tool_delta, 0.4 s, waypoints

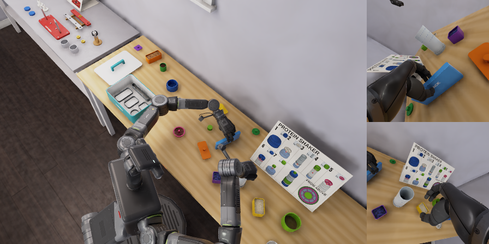R 268 1127 437, 0 100 0, 93 0 36, 40, tips 15 20 124, 24 74 125, 6 75 125, -10 40 66, -21 39 60. L 269 1374 758, 34 92 -20, -39 33 86, 23, tips 15 -27 124, 24 -65 126, 7 -65 125, -10 -40 66, -21 -39 59. Base. Camera 1435, 0 84 54, 100 0 0

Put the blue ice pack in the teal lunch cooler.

R500500500500500500499t500500500i500500500m500500500r500500499l500500499 L500500500501500499479t500499500i500504500m500506500r500500500l500500500 B500500500
